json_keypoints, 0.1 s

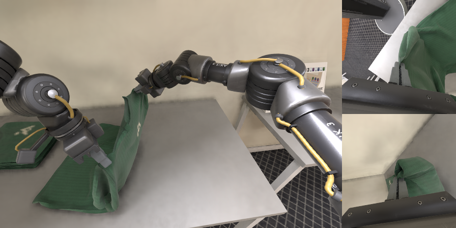R 719 150 300, 46 69 -56, -3 -62 -78, 3. L 354 173 304, -1 -31 -95, 82 55 -19, 3. Base. Head 0 40. Camera 135 1 648, 77 0 -64, 0 -100 0
{"right": {"points": [664.2, 67.4, 367.7, 719.5, 156.9, 309.0, 718.8, 142.9, 291.3]}, "left": {"points": [356.2, 210.4, 418.0, 363.8, 179.4, 301.7, 345.0, 166.9, 306.1]}, "base": [0.0, 0.0, 0.000], "head": [-0.001, 0.700]}

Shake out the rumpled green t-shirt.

{"right": {"points": [659.1, 45.4, 344.4, 713.7, 131.9, 280.8, 713.1, 118.8, 265.7]}, "left": {"points": [352.5, 182.4, 389.2, 360.9, 153.2, 272.4, 340.3, 139.3, 277.2]}, "base": [0.0, 0.0, -0.001]}
